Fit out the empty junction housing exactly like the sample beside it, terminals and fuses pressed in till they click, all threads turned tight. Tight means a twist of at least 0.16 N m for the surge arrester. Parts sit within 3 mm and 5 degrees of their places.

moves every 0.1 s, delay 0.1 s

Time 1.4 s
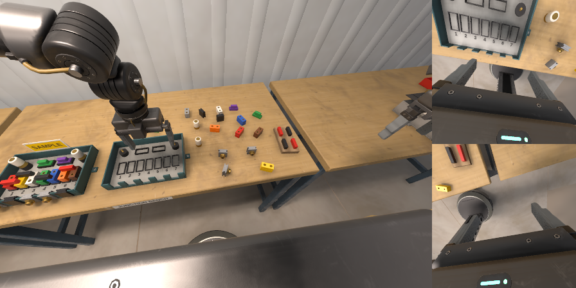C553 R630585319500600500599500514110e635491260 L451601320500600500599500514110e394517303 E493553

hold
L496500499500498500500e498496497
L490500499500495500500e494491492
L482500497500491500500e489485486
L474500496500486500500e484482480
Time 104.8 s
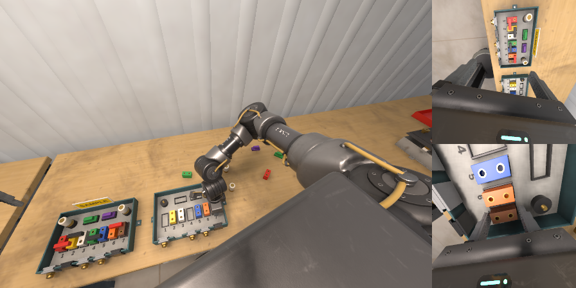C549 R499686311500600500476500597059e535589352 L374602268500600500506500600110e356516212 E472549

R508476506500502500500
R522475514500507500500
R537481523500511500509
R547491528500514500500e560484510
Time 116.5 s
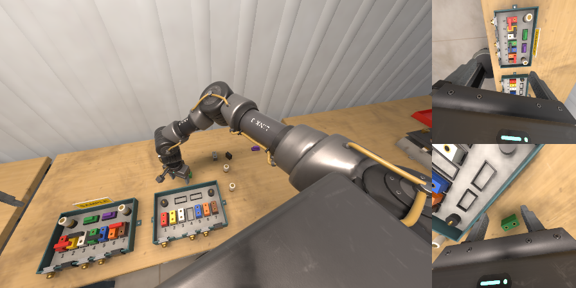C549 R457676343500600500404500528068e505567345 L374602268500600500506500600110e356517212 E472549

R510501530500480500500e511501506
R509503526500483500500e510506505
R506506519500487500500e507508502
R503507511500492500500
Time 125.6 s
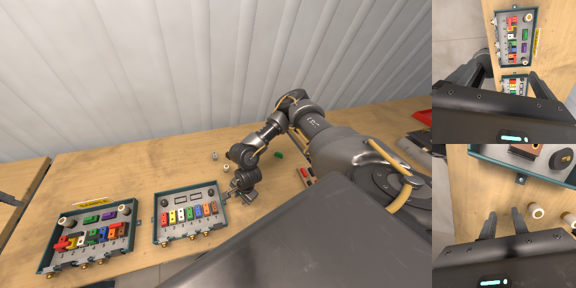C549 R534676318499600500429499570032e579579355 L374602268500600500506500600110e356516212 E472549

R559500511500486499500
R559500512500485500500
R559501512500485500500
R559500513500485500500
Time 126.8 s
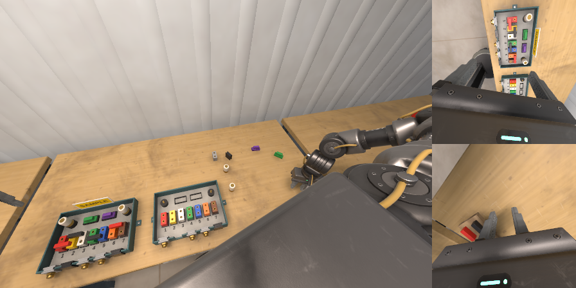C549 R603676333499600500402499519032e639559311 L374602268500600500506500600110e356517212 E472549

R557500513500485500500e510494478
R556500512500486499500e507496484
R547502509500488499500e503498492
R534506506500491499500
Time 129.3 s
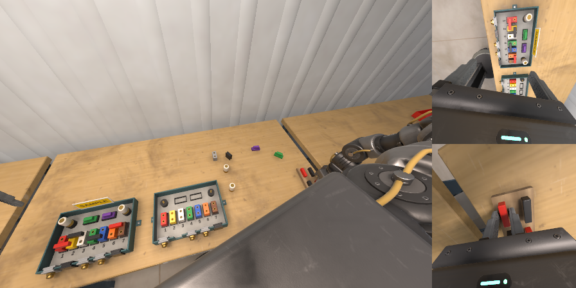C549 R633687340499600501400500491013e638561312 L374602268500600500506500600110e356516212 E472549

hold
R500498500
R500489500
R498478500e508488486
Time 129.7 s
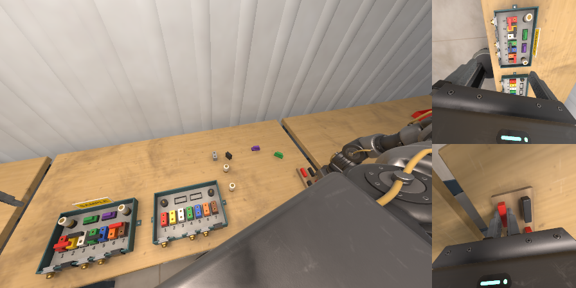C549 R633685340499600501400500491013e639560311 L374602268500600500506500600110e356516212 E472549

R490466497499503500500e511483479 Le500498501
R478462495499506500500
R462472492500511499500
R448487491500515500500
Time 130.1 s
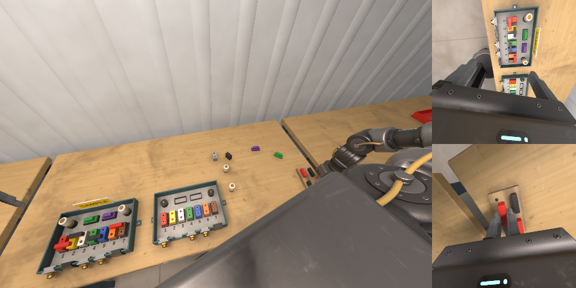C548 R625673339500600501400500498013e643555304 L374603268500600500506500600110e356517212 E472549

R439497489499518500500
R438500490499518500500
R439501489500518500500
R438500489500518501500
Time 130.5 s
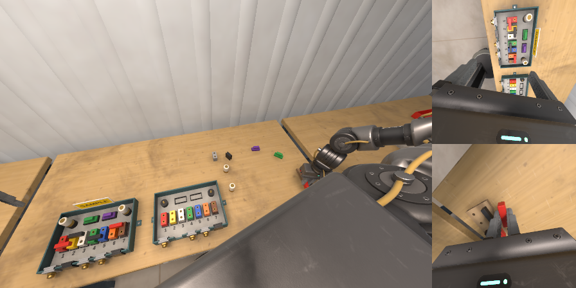C549 R601673334500600500403500523013e639559312 L374603268500600500506500600110e356517212 E472549

R439500488500518501500
R438500488500518500500
R439500489500518500500
R438500489499518500500
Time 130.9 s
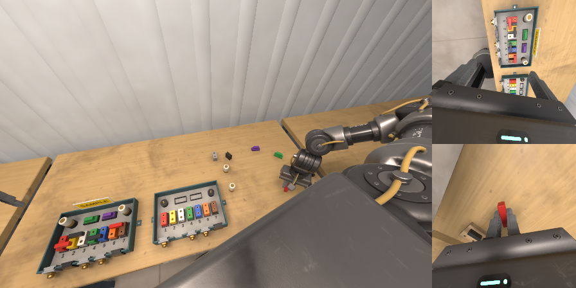C548 R577672330500600501411500545013e627566327 L374603268500600500506500600110e356517212 E472549

R439500489499518500500
R439500489500518500500e440522547
R439500489500518500500e432519545
R439499489500518500500e426517540
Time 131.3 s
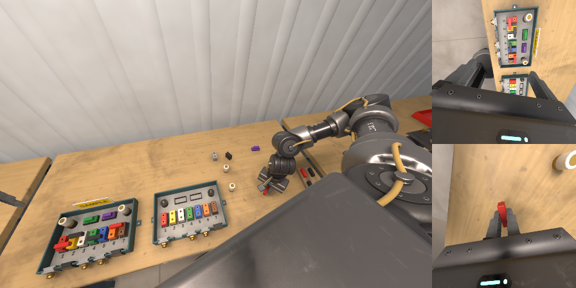C549 R553672325500600500424500565013e604575345 L374602268500600500506500600110e356516212 E472549

R438499489500519500500e422516534
R439500489500519500500e420514526
R439500489500518500500e420509520
R438500488500518500500e415500515
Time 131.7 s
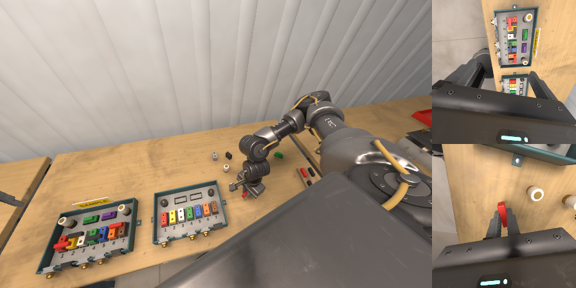C549 R529672320500600500442500582013e573580355 L374602268500600500506500600110e356516212 E472549

R439500488500518500500e419496509
R440499489500518500500e427498501
R440500489500518501500e432496496
R445502489500516501500e438493493
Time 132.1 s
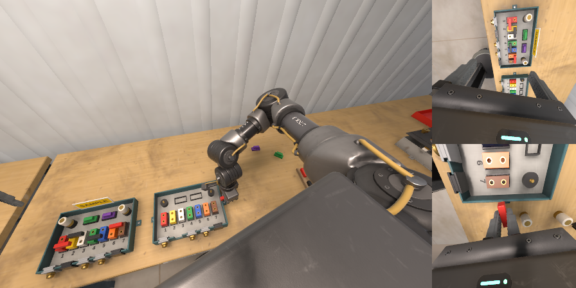C549 R505672316500600500464500593013e543579357 L374602268500600500506500600110e356516212 E472549

R459508492500512500500e454499491
R474513495500508500500
R489511498
R497505500
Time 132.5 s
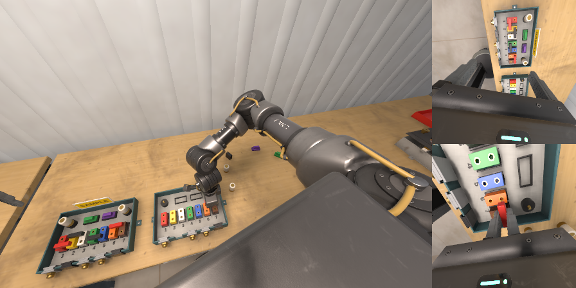C549 R493676313501600500476500597013e530580354 L374602268500600500506500600110e356516212 E472549

hold
hold
hold
hold
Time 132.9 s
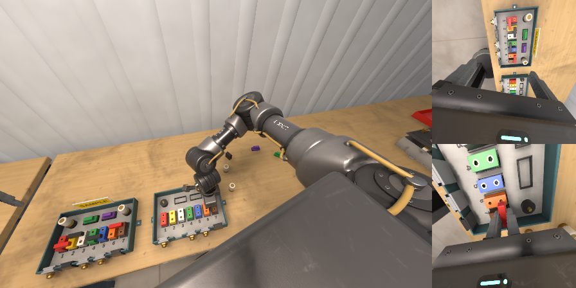C549 R493676313500600500475500597013e530580353 L374602268500600500506500600110e356516212 E472549

R500502499
R500505498
R501507498
R501507499
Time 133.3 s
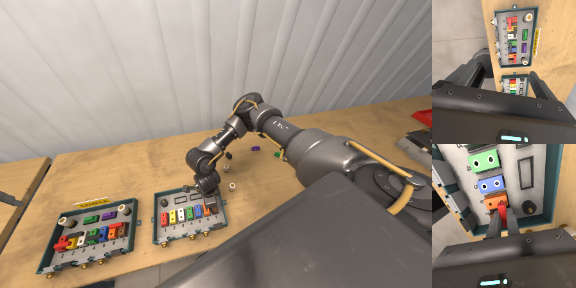C549 R493678313500600500475500597013e530582353 L374602268500600500506500600110e356516212 E472549

R500508500
R500510500500501500500
R500509500
R500506500
